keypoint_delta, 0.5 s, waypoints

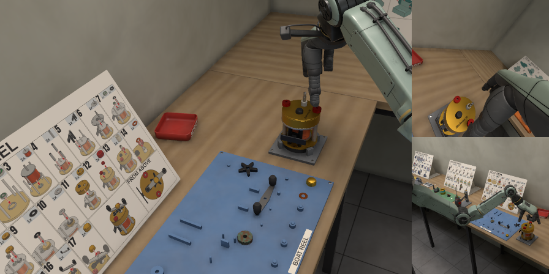R 207 468 810, 0 100 0, 6 0 100, 78, tips 21 -10 149, 20 122 149, 8 52 90, -13 48 80. Base. Camera 635, -5 60 80, 100 8 0

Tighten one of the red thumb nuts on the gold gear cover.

R504500493493501509507499495t499506500i500495501m500500500r500500500 B500500500
